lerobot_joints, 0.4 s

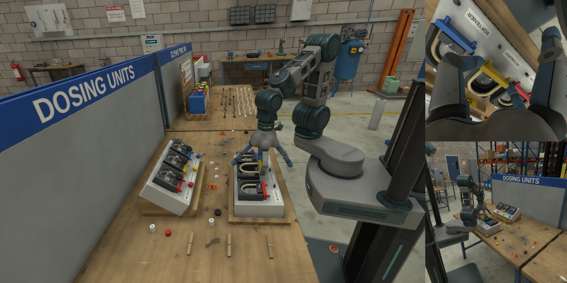R joints 44 -93 -7 134 2 51 -54, 357 76 128, 3 1 -100, -20 98 0, 72, tips 0 -45 157, 110 0 149, 0 46 158, -110 0 149. Torso joints 579. Base. Camera 318 803 612, 27 -84 -46, -96 -28 -5
{"j1.pos": 44.5, "j2.pos": -93.4, "j3.pos": -6.6, "j4.pos": 134.2, "j5.pos": 1.8, "j6.pos": 50.8, "j7.pos": -54.1, "grip.pos": 45, "thumb_x.pos": 0.0, "thumb_y.pos": -44.8, "thumb_z.pos": 157.5, "index_x.pos": 110.0, "index_y.pos": 0.0, "index_z.pos": 149.0, "middle_x.pos": 0.0, "middle_y.pos": 46.1, "middle_z.pos": 157.8, "ring_x.pos": -110.0, "ring_y.pos": 0.0, "ring_z.pos": 149.0, "t1.pos": 579.2, "forward.pos": 0.0, "left.pos": 0.0, "turn_left.pos": 0.0}

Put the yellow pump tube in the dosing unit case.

{"j1.pos": 44.3, "j2.pos": -93.2, "j3.pos": -5.3, "j4.pos": 135.3, "j5.pos": 1.7, "j6.pos": 48.4, "j7.pos": -54.0, "grip.pos": 36, "thumb_x.pos": 0.0, "thumb_y.pos": -40.2, "thumb_z.pos": 156.7, "index_x.pos": 110.6, "index_y.pos": 0.0, "index_z.pos": 148.5, "middle_x.pos": 0.0, "middle_y.pos": 38.7, "middle_z.pos": 156.7, "ring_x.pos": -110.6, "ring_y.pos": 0.0, "ring_z.pos": 148.6, "t1.pos": 579.2, "forward.pos": 0.1, "left.pos": 0.0, "turn_left.pos": 0.0}
